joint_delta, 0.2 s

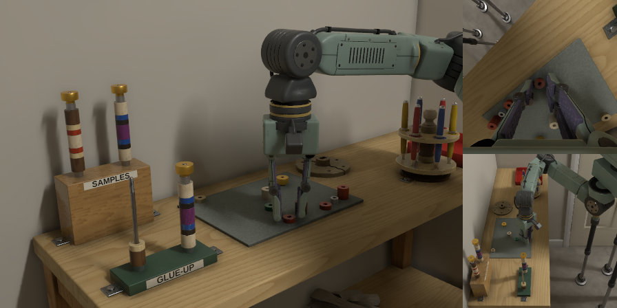R joints 71 101 -75 126 108 -95 122, 595 -38 34, 0 0 -100, 91 42 0, 25. Torso joints 602. Camera 314 702 374, 44 -85 -30, -89 -45 -2

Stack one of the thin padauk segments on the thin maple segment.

R500495492504491505501500
